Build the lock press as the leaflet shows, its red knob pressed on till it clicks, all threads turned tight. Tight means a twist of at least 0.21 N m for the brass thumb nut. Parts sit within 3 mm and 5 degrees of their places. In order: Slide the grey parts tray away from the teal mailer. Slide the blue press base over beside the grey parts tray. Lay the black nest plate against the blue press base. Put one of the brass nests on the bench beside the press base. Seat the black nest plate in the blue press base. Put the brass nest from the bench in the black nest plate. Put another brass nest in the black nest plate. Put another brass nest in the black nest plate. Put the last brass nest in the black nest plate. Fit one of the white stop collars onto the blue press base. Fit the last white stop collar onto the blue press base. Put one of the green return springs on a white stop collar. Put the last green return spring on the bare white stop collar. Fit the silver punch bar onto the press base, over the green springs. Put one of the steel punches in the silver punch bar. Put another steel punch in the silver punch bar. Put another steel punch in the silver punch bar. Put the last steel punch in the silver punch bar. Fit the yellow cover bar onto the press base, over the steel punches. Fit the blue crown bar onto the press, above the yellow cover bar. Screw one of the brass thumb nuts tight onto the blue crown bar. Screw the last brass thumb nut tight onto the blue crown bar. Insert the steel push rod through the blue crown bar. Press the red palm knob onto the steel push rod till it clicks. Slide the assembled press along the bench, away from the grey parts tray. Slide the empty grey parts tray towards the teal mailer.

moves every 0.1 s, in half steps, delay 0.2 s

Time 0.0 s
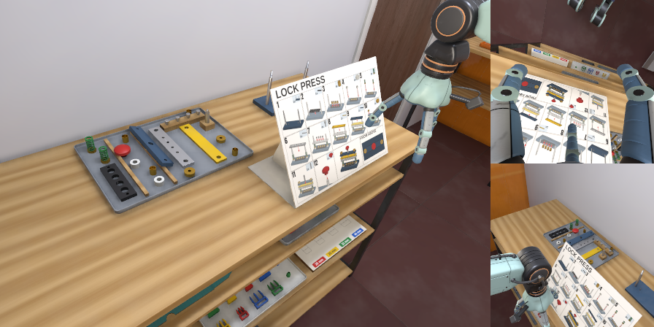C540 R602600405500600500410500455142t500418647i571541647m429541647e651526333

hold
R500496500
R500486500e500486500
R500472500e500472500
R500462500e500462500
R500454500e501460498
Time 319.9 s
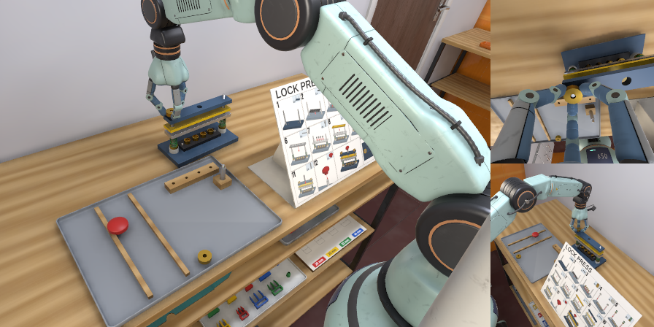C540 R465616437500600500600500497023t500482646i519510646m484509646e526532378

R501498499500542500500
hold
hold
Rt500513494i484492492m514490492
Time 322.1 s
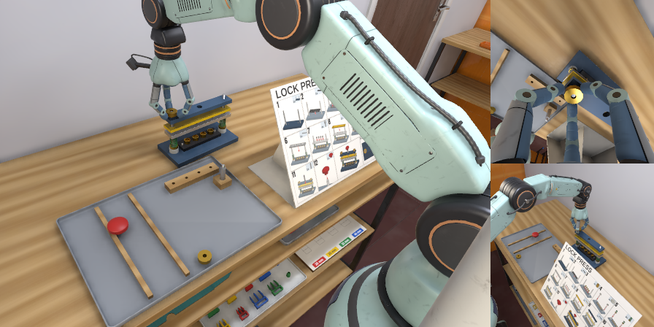C540 R465616437500600501560500580030t500477647i520511646m481511646e526532377

Rt500505500i501501501m503498501
hold
Rt500505500m504498500
Rt500502499i497498499m504498498
Rt500506496i491495496m509495495
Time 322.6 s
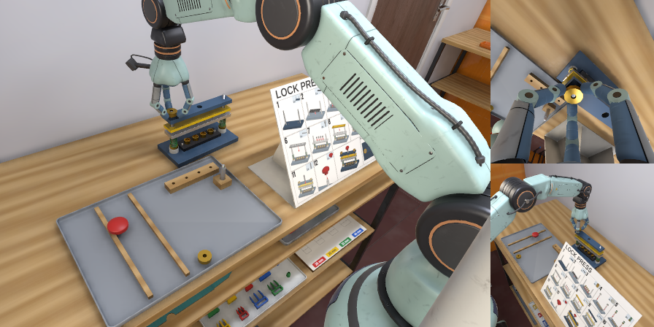C540 R465616437500600500560500580027t500481647i521512647m482510647e526532377

Rt500508496i489494495m510494494
R500500500500524500500t500509496i489494495m512493494
R500498500500568500500t500511495i487493494m514493493
R500498500500598500500i486493494m514492493
R500498500500608500500t500512495i484493493m515491492
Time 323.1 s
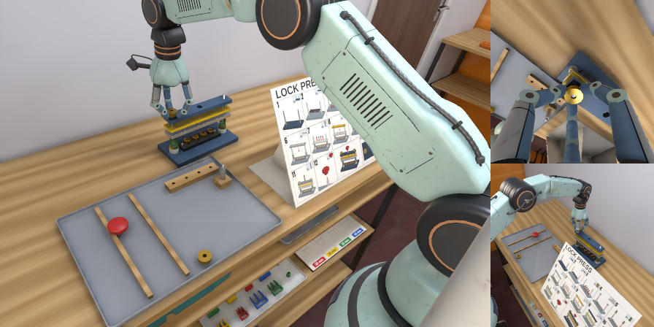C540 R465616437500600500571500571023t500482646i520510646m484509646e526532377

R501498501500586500500t500514493i482492491m516490490
R501498501500540500500t500516492i480491490m518489489
R501498501500510500500i479490489m519489488
hold
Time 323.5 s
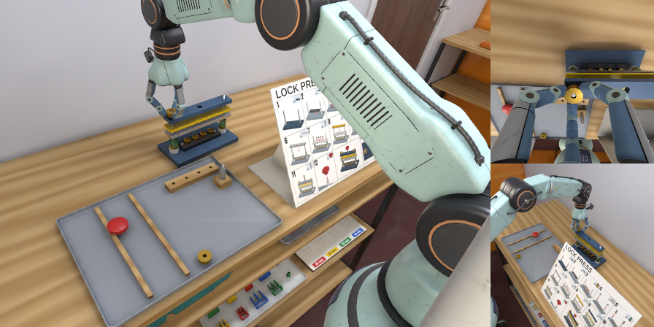C540 R465616437500600500599500512023t500482646i519510646m484509646e526532377

R503498500i480490489
hold
hold
R503498500500544500500
R503498500500584500500
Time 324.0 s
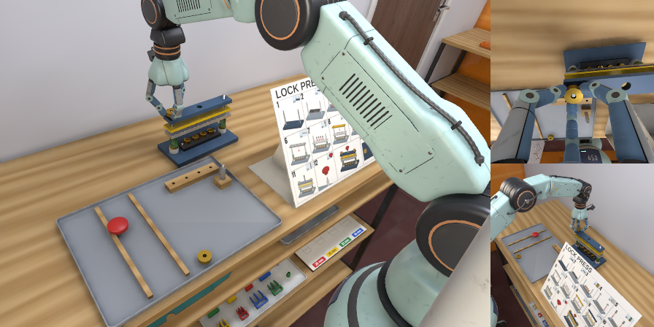C540 R465616437500600500599500510022t500482646i519510646m484508646e526532377

R503498500500564500500
hold
hold
R503498500499500499500
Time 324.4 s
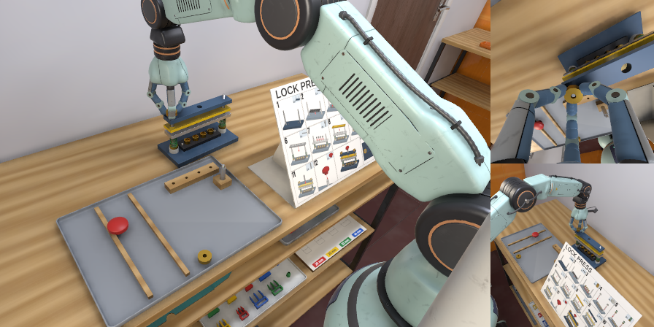C540 R465616437500600501595500470022t500482646i519510646m484508645e526532377

hold
Rt500517491m518489489
R503498500500504500500
R503498500500524500500
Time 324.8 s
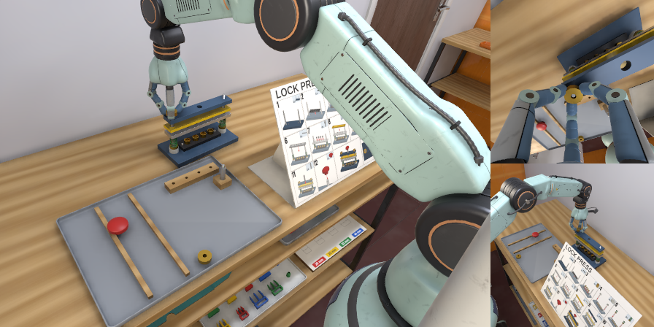C540 R465616437500600500595500469022t500482646i519510646m484508645e525533378

R504498498500540500500
R504498498500530500500
hold
hold
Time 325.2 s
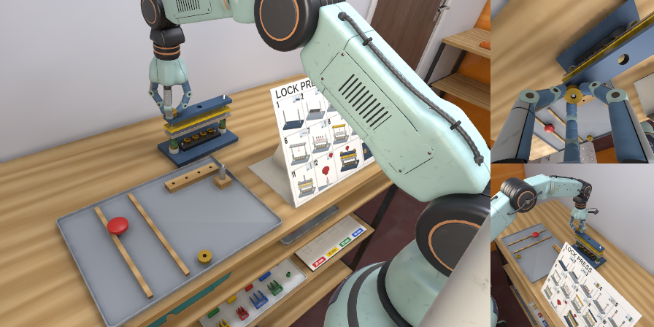C540 R465616437500600500587500452022t500482646i519510646m484508645e526532378

Rt500513494i485493493m514492492
Rt500504498i495498498m505497498
Rt500499500i501501500m499501500
Rt500497500i503502500m497502500
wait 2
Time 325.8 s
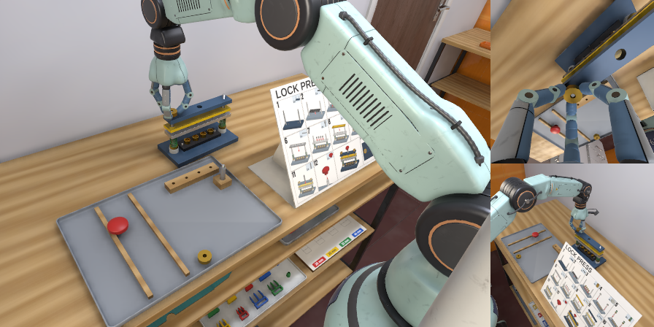C540 R465616437500600501586500449026t500479647i520510646m483508646e526532377

R500500500500494500500i498499500
R500500500500462500500i498499500
R500500500500428500500t500501499
R500500500500414500500
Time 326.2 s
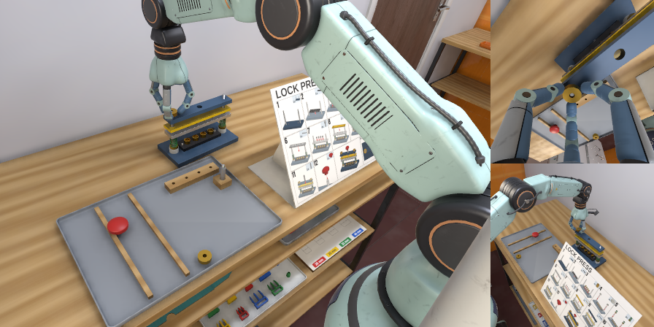C540 R465616437500600500589500455029t500478646i521511646m481510646e526532377

R500500500500412500500
R500500500500412500500t500501500
R500500500500410500500
R500500500500410500500
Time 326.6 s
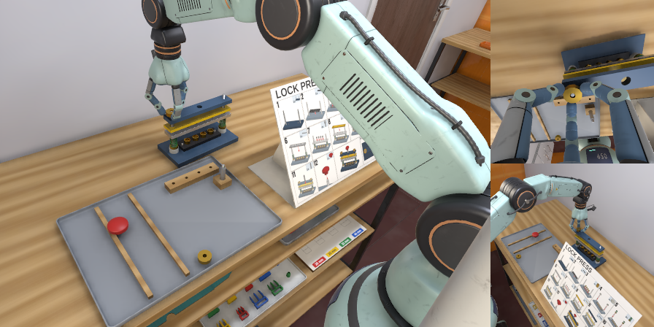C540 R465616437500600500599500516029t500478646i521511646m481510646e526532378

R500500500500418500500
R500500500500450500500i499498499
R500500500500482500500
Ri498498499
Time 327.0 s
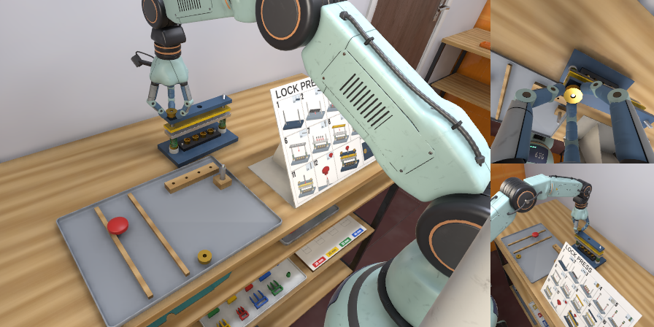C540 R465616437500600500571500570029t500478646i521511646m481510646e526532378

hold
Rt500504501i501502501m503500501
hold
Rt500499500m504499501
Rt500502499i499500500m501499499
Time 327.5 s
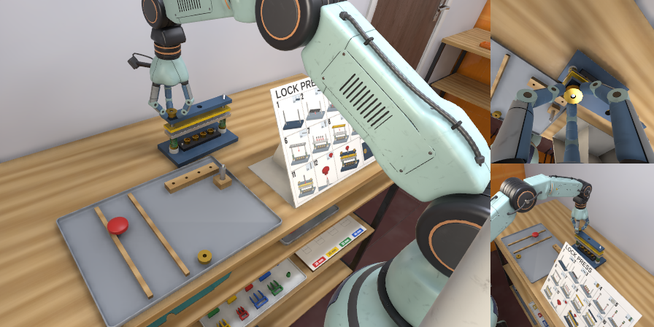C540 R465616437500600500568500573027t500480647i521512646m482510647e526532378

Rt500509496i491495496m509495495
Rt500514494i484491492m515492491
R500500500500508500500t500512495i487493494m513493493
R500500500500546500500t500512495i486492494m514492493
R500498500500586500500
R501498501500602500500t500513494i485492493m515491492
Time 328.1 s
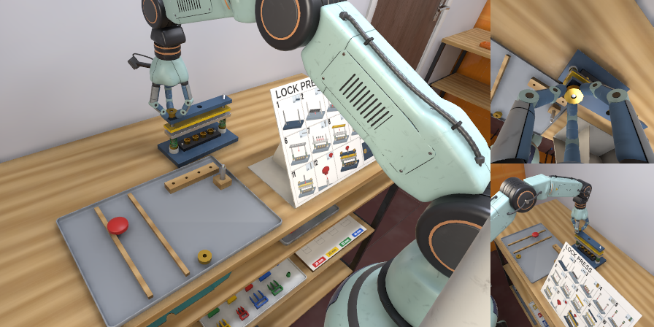C540 R465616437500600500574500568024t500481646i519511646m484509646e526532378

R501500501500600500500t500515493i482491491m516491491
R501500501500564500500t500517492i480490490m518490489
Ri480489489m519490489
R503498500
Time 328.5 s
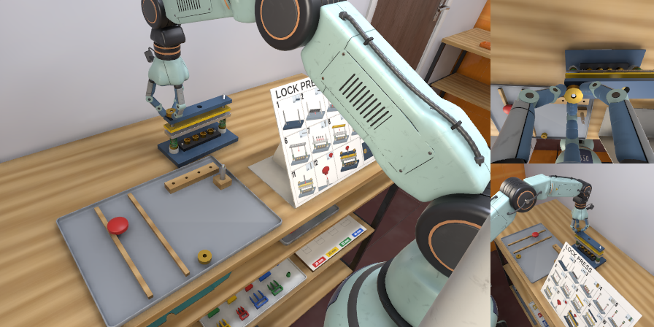C540 R465616437500600500600500504023t500481646i519511646m484508646e526532378

Rt500517491
R503498500500504500500
R503498500500528500500
R503498500500550500500
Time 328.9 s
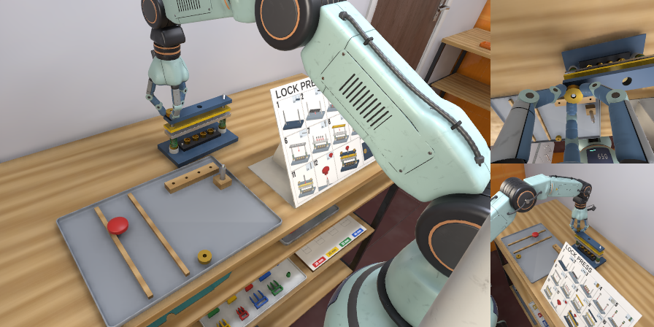C540 R465616437500600500600500499023t500482646i519511646m484508646e526532378

R503498500500538500500
hold
hold
R503498500500500497500t500513494i485492492m515494492
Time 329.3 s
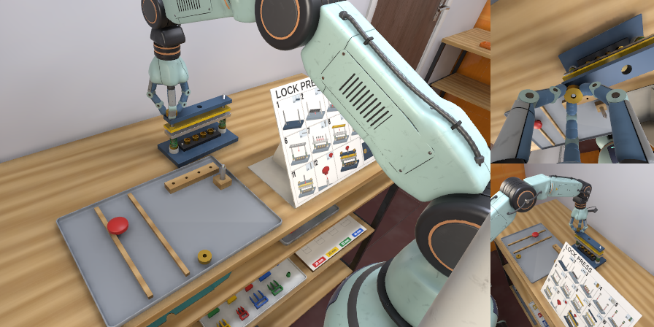C540 R465616437499600501597501474023t500482646i519511646m484508646e526532377

Rt500505498i495497498m505498498
R503498500500500500500t500499500i501500500m499500500
Rt500497500i503501500m497501500
Rt500497500i503502500m497502500
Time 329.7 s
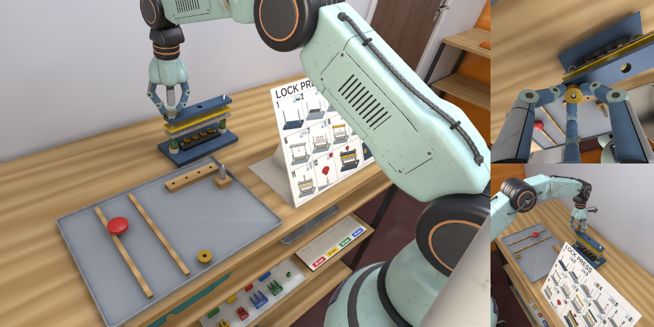C540 R465616437501600501596500473023t500481646i519511646m484508646e525533378

hold
Ri499500500m499501500
hold
hold
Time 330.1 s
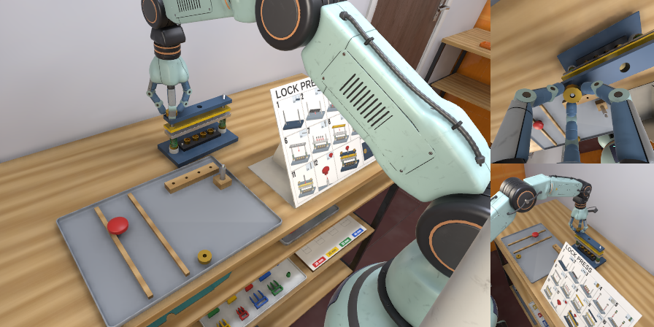C540 R465616437500600501596500474031t500477647i522512646m481510646e526532377

hold
R500500500500492500500
R500500500500456500500
R500500500500416500500t500499500m499501500
R500500500500398500500i501501500m498502500
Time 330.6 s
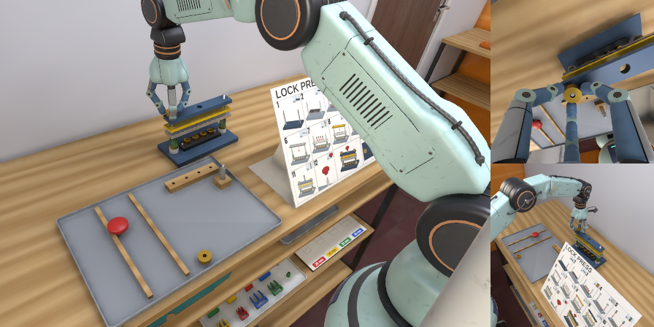C540 R465616437500600501599500487030t500477647i521512646m481510646e526532377

R500500500500396500500t500499500
R500500500500396500500t500499500
R500500500500396500500
R500500500500396500500i500500501
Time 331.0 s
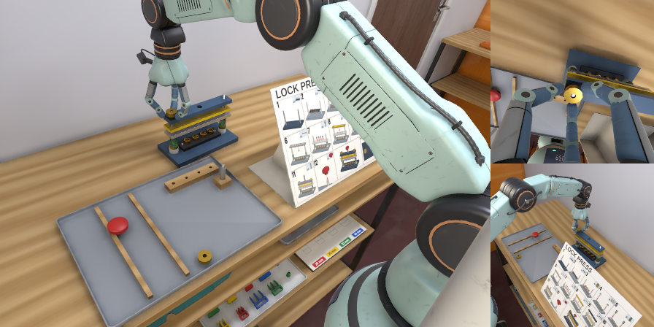C540 R465616437500600501579500561033t500476647i521512646m479511646e526532377

R500500500500394500500m500501501
R500500500500396500500
R500500500500394500500
R500500500500396500500
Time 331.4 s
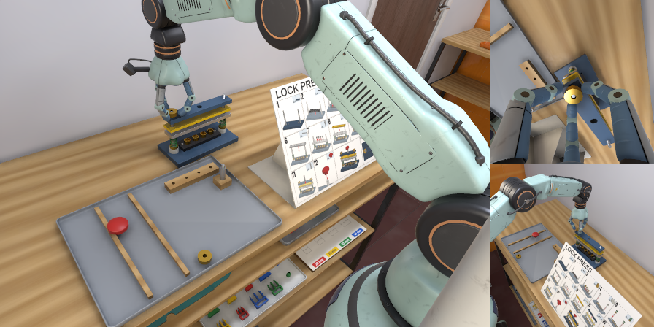C540 R465616437500600500513500599034t500475647i522513647m479512647e526532377

R500500500500396500500
R500500500500398500500
R500500500500398500500
R500500500500396500500
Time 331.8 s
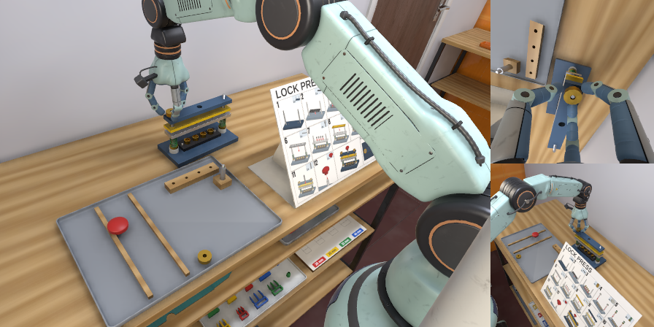C540 R465616437499600500447500585034t500475647i521513647m479513647e526532378

R500500500501396499500
R500500500501396499500
R500500500500396500500
R500500500500396500500
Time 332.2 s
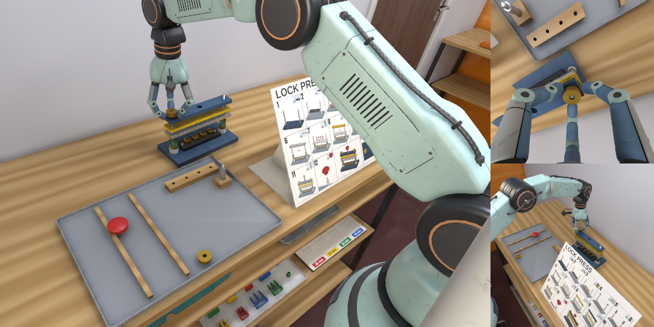C540 R465616437500600500401500513034t500475647i521513647m479513647e526532378

R500500500500396500500
R500500500500394500500
R500502500500396500500
R500500500500396500500
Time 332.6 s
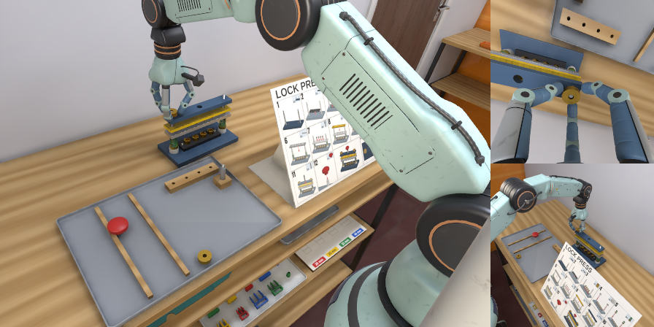C540 R465616437500600500422500438034t500475647i521513647m479513647e526533378

R500500500501396499500
R500500500501396499500
R500500500500396500500
R500500500500398500500
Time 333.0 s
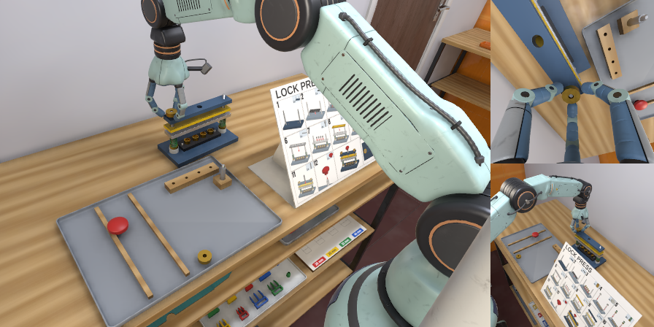C540 R465616437501600500479500402034t500475647i521513647m479513647e525533378

R500500500500404500500
R500500500500440500500
R500500500500478500500
hold
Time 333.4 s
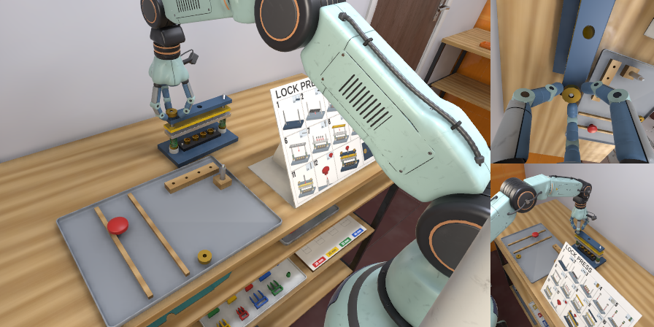C540 R465616437501600500551500414034t500475647i521513647m479513647e525533378

hold
Rt500505500i495497500m505497500
hold
Rt500501500i495497500m505497500
Ri499499499m505497499
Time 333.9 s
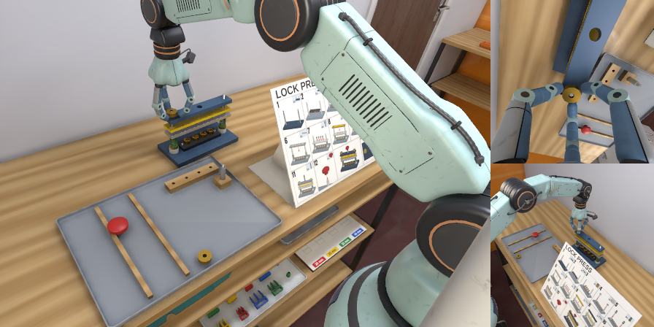C540 R465616437501600500552500415030t500477647i519511647m481511647e525533378

Rt500503499i498498499m502499499
Rt500510497i491495496m508495496
Rt500514495i485492493m513493493
Ri485492492
R501500499500508500500m513492493
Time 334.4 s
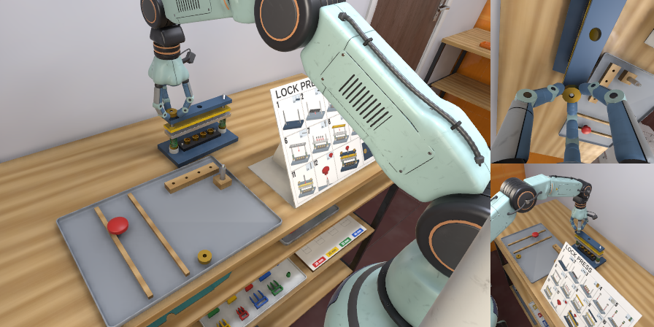C540 R465616437501600500552500415024t500478647i517510647m484509647e525533378

R501500499500546500500t500512495i486491493
R501500499500586500500t500513494i485491492m514493492
R501500499500606500500t500515493i483490491m516492491
R501500499500610500500t500516493i482489490m518491490
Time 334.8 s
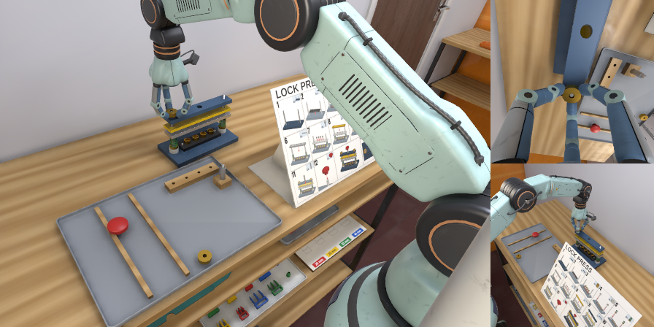C540 R465616437500600500522500402024t500479647i517510646m484508646e525533378

R503498500500610500500t500517492i481488489m519491489
R503498500500612500500
R503498497499610501500
R503498497499610501500
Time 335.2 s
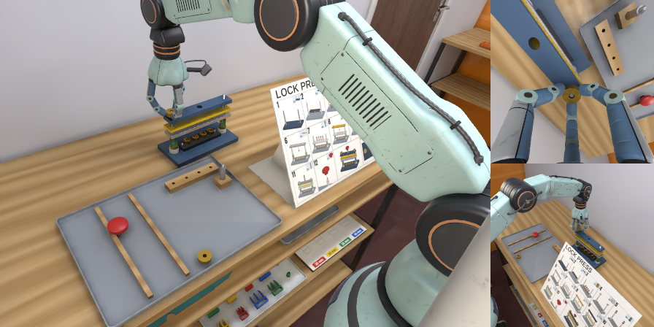C540 R465616438500600501443501418023t500479647i516510646m484509646e525533378

R503498497499610499500
R503498497499610499500
R503498497500612500500
R501498496500612500500
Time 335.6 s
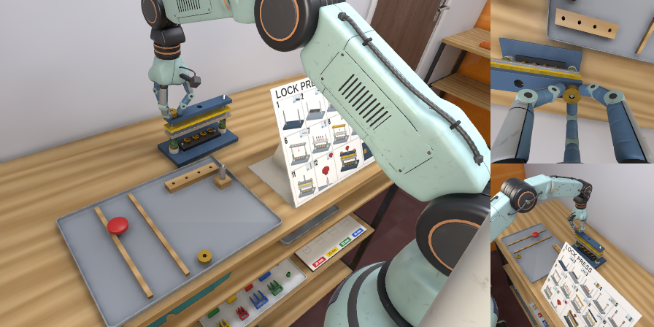C540 R465616438500600500401500485023t500480646i516510646m484509646e525533378

R501498496500610500500
R501498496499602501500t500515493i483486489m520490489
R501498496499564501500
hold
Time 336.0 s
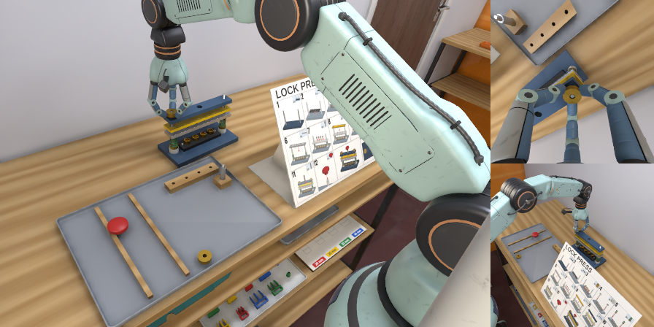C540 R465616438500600500421500561023t500480646i516511646m484510646e526533378

hold
hold
R500498494500546500500t500516492i480485487m522488487
R500498494500592500500t500517492i479485487
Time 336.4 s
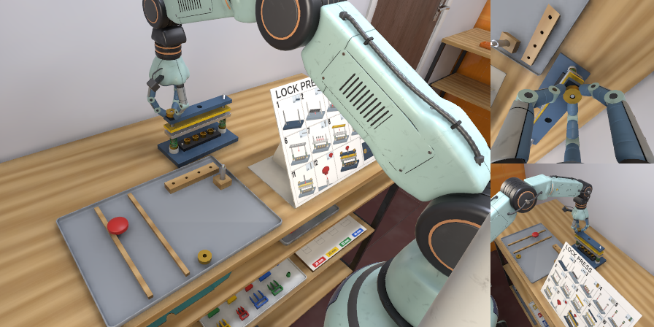C540 R465616438500600500427499569023t500480646i517511647m484510646e526532378

R498498496499608499500
R498498496499610499500
R498498496500610500500
R500498497501602501500
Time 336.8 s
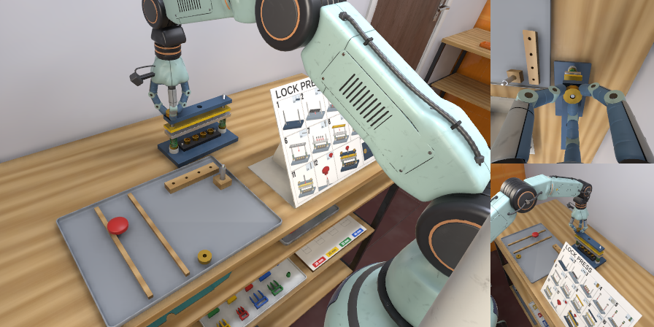C540 R465616438500600500494500600023t500481646i517511647m484510646e525533378

R500498497500566500500
R500498497499524501500
hold
hold
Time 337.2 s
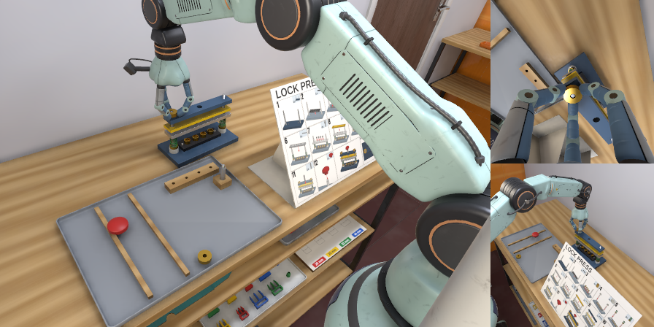C540 R465616438500600500541500591023t500480646i517510647m485510646e526532378

R497498497500546500500
R497498497500592500500
R499498499500606500500
R499498499500602500500i476488486m520486487
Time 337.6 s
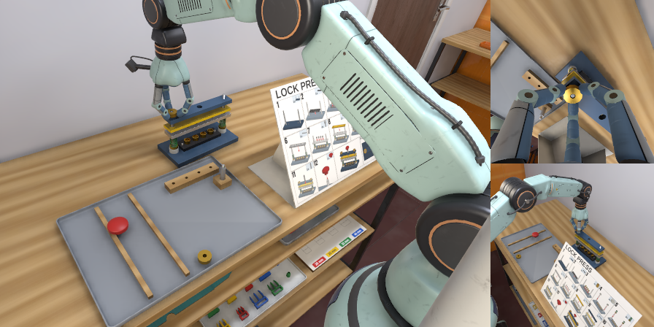C540 R465616438500600501569500573023t500480646i518509647m486511646e526532378

R500498497500564500500t500516492i474491485m518483487
R500498497500524500500i472494486m516480488
Ri472496486m515479487
hold
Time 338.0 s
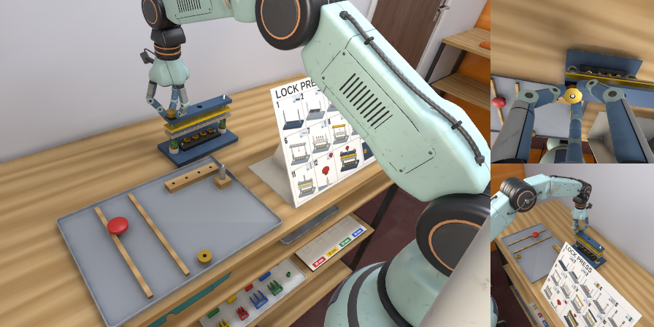C540 R465616438500600501595500532023t500481646i520505647m489514646e526532377

R500498497500506500500i472497486m514478487
R500498497500544500500
R500498497500586500500i471498486m514478487
R500498497499604501500
